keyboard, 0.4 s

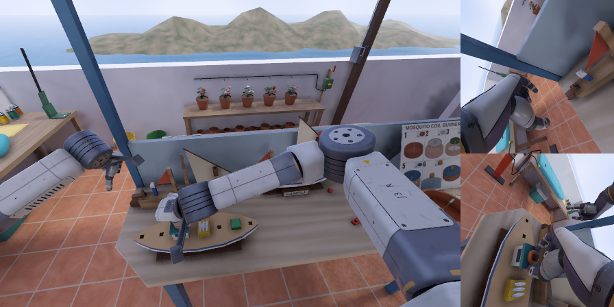R -156 506 315, 8 94 32, -98 1 22, 23, tips 15 19 124, 15 72 125, 7 44 67, -10 40 59, -21 38 57. L -392 448 441, -32 95 -5, 14 -1 -99, 43, tips 15 -6 125, 15 -86 126, 6 -43 75, -10 -40 67, -22 -39 60. Base. Camera 641, 0 61 79, 100 0 0

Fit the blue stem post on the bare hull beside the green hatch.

R> d5 r31 s5 z37 thumb 0 -18 1 index 0 21 0 middle 0 0 6 ring 0 0 3 little -1 1 1 L> d72 f7 w26 x12 thumb 0 -2 0 index 0 6 0 ring 0 0 -1
